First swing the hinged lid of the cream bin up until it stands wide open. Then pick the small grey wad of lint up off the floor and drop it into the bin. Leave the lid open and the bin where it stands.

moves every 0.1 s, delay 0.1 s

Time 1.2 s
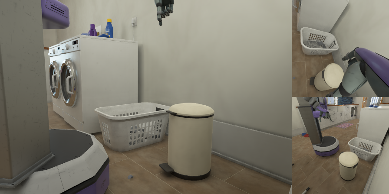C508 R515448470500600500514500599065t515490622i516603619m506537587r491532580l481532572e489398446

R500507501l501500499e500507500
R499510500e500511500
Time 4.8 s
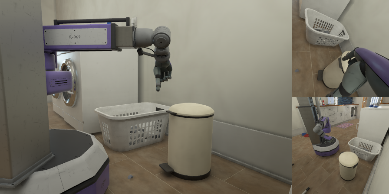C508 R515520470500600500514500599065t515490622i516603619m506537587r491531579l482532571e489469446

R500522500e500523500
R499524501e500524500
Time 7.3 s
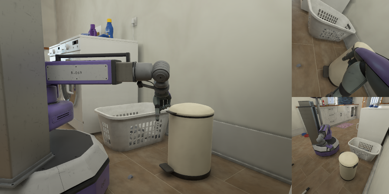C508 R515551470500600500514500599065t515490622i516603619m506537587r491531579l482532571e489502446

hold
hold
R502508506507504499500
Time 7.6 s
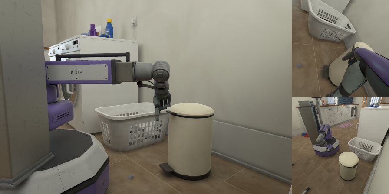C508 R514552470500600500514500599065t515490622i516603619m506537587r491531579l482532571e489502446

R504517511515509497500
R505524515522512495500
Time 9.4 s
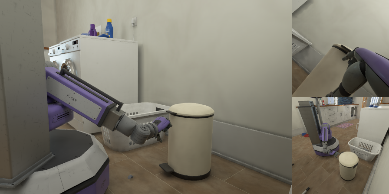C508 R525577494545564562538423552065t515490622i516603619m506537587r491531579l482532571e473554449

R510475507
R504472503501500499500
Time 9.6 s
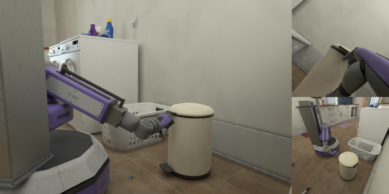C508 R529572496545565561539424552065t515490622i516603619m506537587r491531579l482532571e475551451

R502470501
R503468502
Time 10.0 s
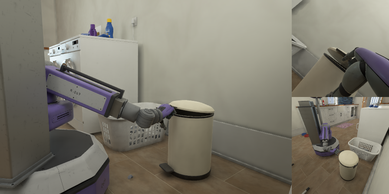C508 R530560497545565561539424552064t515490622i516602619m506537587r491531579l482532571e476541452

R513450506i500503499
R517448508
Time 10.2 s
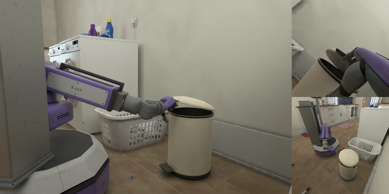C508 R532550498545565561539424552064t515490622i516602619m506537587r491531579l482532571e477534453

R523448510
R526451512i499504499
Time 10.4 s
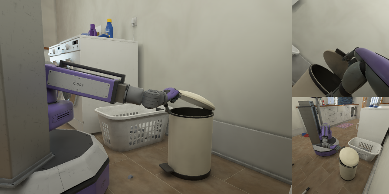C508 R536539499545565561539424552064t515490622i516602619m506537587r491531579l482532571e480525454

R530453514
R534456515
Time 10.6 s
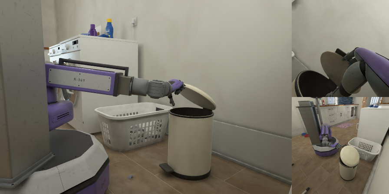C508 R542529502545565561539424552065t515490622i516603619m506537587r491531579l482532571e485517456

R538460517
R541464518
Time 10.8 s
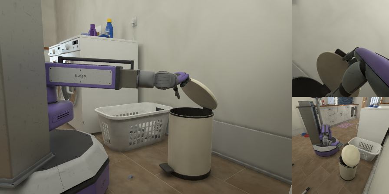C508 R549520505545565561539424552065t515490622i515603619m506537587r491531579l482532571e492510458

R543469519
R545473521i500503499
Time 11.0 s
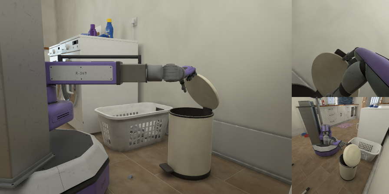C508 R558513509545565561539424552065t515490622i515603619m506537587r491531579l482532571e501503461

R547477521
R547483521
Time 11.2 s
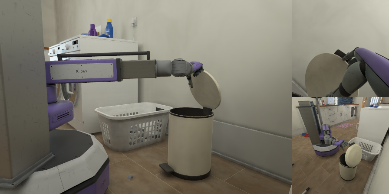C508 R568508513545565562539424552065t515490622i515604618m506537587r491531579l482532571e510499465

R545488520
R539493518
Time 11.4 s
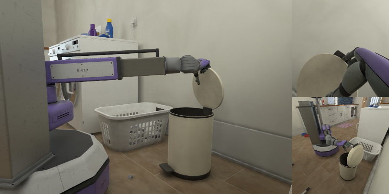C508 R578505518545565562539424552066t515490622i516605618m506537587r491531579l482532571e520495468

R531497514i499500500
R523499510i500499500
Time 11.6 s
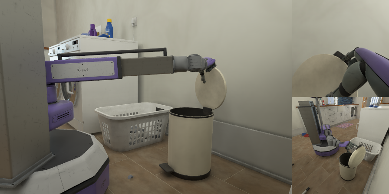C508 R586503521545565562539424552066t515490622i516605618m506537587r491531579l482532571e529494472

R512500506i500498501
hold
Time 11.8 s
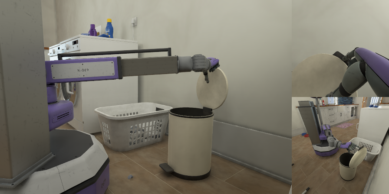C508 R590503523545564562539424552066t515490622i515605618m506537587r491531579l482532571e534494473

R499499500
hold
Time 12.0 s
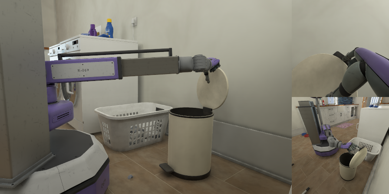C508 R590504523545564562539423552065t515490622i515604618m506537587r491531579l482532571e535494474

hold
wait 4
R482502493497495502500t500504500i500497501
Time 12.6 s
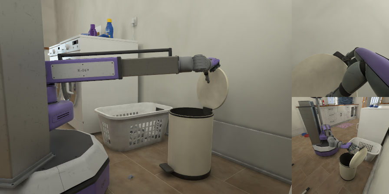C508 R590503523546564562538423551065t515490622i515604618m506537587r491531579l482532571e535494474

R464508486494491504500t500507500i500494502
R452517482492488505500t500510500i500491503
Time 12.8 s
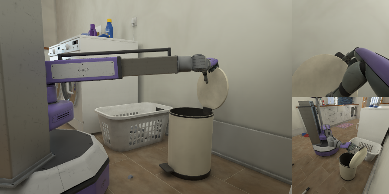C508 R586505521542567562537425555062t515492622i515602619m506537587r491531579l482532571e534494473

R447526482492487505500t500511500i500490503
R445533482492487504500t500510496i500490498
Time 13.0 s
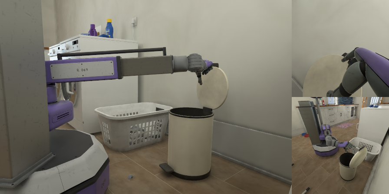C508 R575509518535571561535430562053t515498622i515596621m506537587r491531579l482532571e528494468

R446538483491487504500t500511489i500489491
R448541485491487504500t500510487i500489486
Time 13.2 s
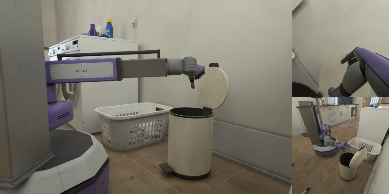C508 R564516514528575560531434569043t515505620i515589621m506537587r491531579l482532571e521497464

R449542486491488504500t501509489i501490486
R450544486491488504500i501492491
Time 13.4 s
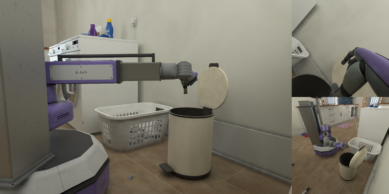C508 R553525511521579557526439575032t515512611i515582611m506537587r491531579l482532571e515501462

R450545487491487503500t501506496i501497496
R452547488490487503500i500501500
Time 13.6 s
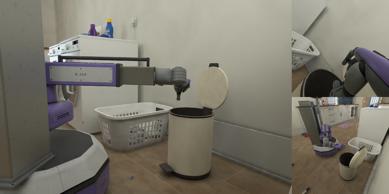C508 R542535508515583554521444580026t516516608i516577606m506537587r491531579l482532571e509506459

R453548488490488502500t500508498i501494498m500499498r500499498l501500499
R454549488490487502500t500501500i500498500m500499500r500500499l501500500
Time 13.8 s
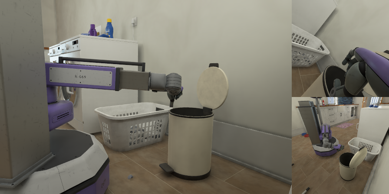C508 R532544506509586549515450585023t517519606i516578606m506537587r491531579l482532571e504512458

R455550489490487502500t500503500i500496499
R456552490490487501500t500499500i500501501m500500501l500500501
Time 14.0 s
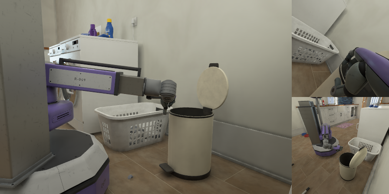C508 R523555503505589545508455589019t516521606i517574605m507536586r491531578l482532570e498518457

R457553491490488501500i500501500
R459554492490487500500t500499499
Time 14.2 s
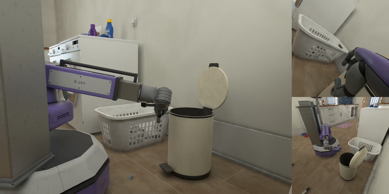C508 R514566501501592539500461592018t516521606i517574605m507536587r491531578l482532570e494524457

R461555493490487500500
R462556494489487500500
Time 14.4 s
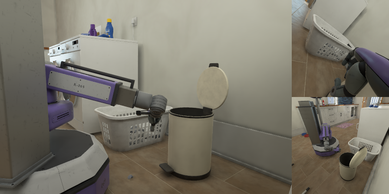C508 R505577499498594533492467594020t516521605i517575605m507536587r491531578l482532570e489531458

R463558494489487499500
R466559495490487498500
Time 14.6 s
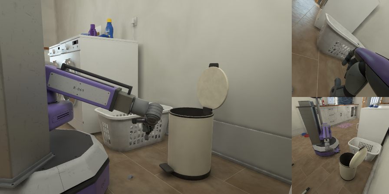C508 R497589498495597526483474595020t516521605i517575605m507536587r491531578l482532570e485538460

R468559496490487498500
R471561497489486497500
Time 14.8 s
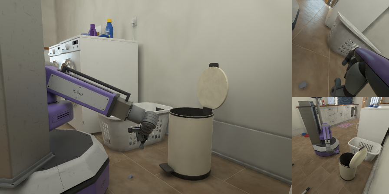C508 R490602497495598519474481595020t516521605i517575605m507536587r491531578l482532570e482546462

R474560498489486496500
R480556499489486496500
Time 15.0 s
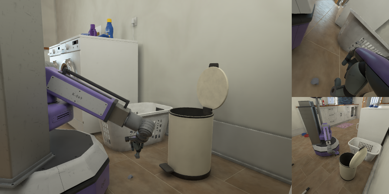C508 R485615496496599511464488593020t516521605i517575605m507536587r491531578l482532570e479554465

R487546500490487496500
R494527500494492497500
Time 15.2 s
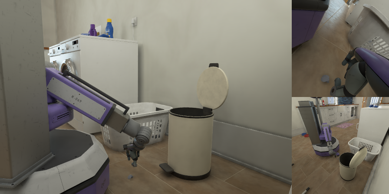C508 R481626495498600503455496589020t516521605i517575605m507536587r491531578l482532570e477562468

hold
R500500500
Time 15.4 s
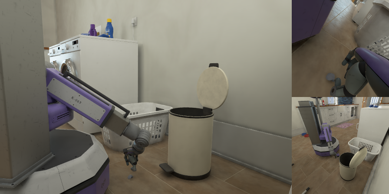C508 R480631495500600500451500587020t516521605i517575605m507536587r491531578l482532570e476567471

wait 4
R501499500
hold
hold
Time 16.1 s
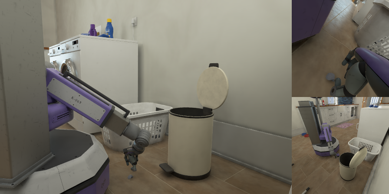C508 R480631495500600500451500587020t516521605i517575605m507536587r491531578l482532570e476567471

R500500500
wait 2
R500513501500499500500
R500525501500498500500
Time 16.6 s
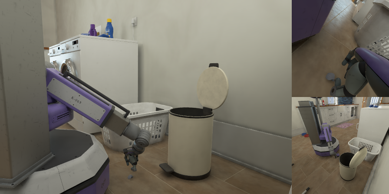C508 R480631495500600500451500587020t516521605i517575605m507536587r491531578l482532570e476567471

R500530501
R500527501
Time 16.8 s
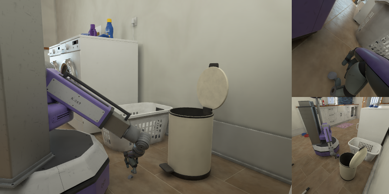C508 R480636496500600500450500587020t516521605i517575605m507536587r491531578l482532570e477572472

R500522500
R500515500
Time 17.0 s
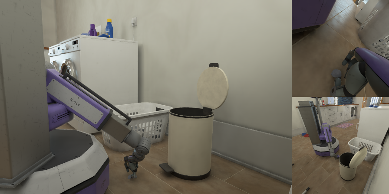C508 R480642496500600500450500586020t516521605i517575605m507536587r491531578l482532570e478577472

R500507500
R500503500
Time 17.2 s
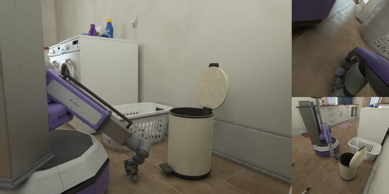C508 R480646496500600500450500586020t516521605i517575604m507536587r491531578l482532570e478580472

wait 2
Rt501503499i500498501
Rt501505499i500496501
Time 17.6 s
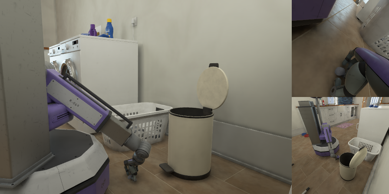C508 R480646496500600500450500586019t516521605i517575604m507536587r491531578l482532570e478580472

hold
Rt500504500i500496501
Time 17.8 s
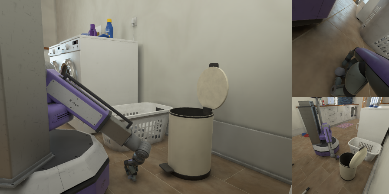C508 R480646496500600500450500586016t517524604i517574604m507536587r491531578l482532570e478580472

Rt500503500
Ri500496501
